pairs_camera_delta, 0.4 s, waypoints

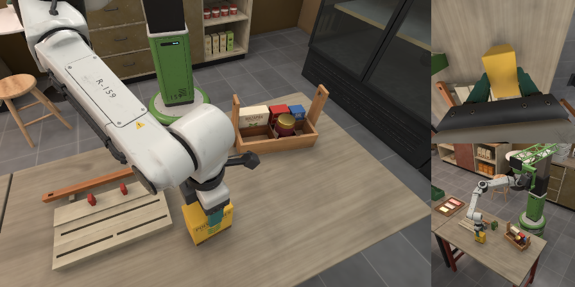R -18 137 488, 1 66 75, 49 65 -58, 57. Base. Camera 571, -1 -66 -75

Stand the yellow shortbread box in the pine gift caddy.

position x=+29 y=-56 z=-18 rotation rx=-0.2 ry=+0.3 rz=+0.2 grip=-10 | base forward=+0 left=+0 turn_left=+0.0
